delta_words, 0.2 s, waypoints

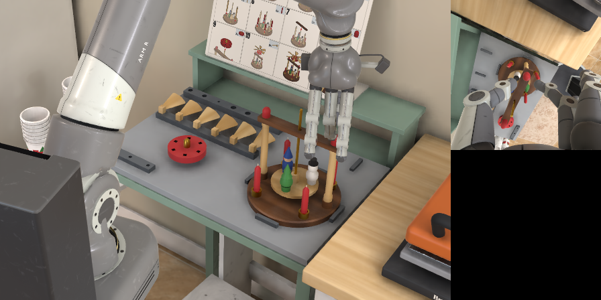R 231 845 1248, 8 100 -2, -26 0 -97, 34, tips 0 -30 176, 30 110 169, 0 27 178, -30 110 169. Camera 1095, 1 59 81, 100 -2 0

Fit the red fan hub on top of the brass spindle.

R left 25 up 16 away 19 ccw 5 tipleft 1 open 2i500512491m500501500r500512491
